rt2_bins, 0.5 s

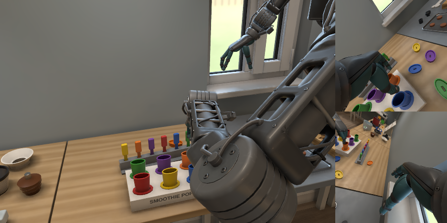R 354 -379 293, 0 0 -100, 91 42 0, 96, tips 15 -12 123, 21 106 124, 4 106 125, -13 107 122. L 376 65 127, 3 2 -100, -44 90 0, 38, tips 15 -11 124, 15 -83 125, 6 -44 74, -10 -40 66. Base. Camera 150 740 568, 41 -82 -40, -90 -43 -4

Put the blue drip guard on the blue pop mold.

0 128 128 128 128 128 128 0 128 128 128 128 128 128 128 128 128 128 128 128 93 82 81 126 131 97 154 128 128 128 128 128 128 128 128 128 128 128 128 128 128 128
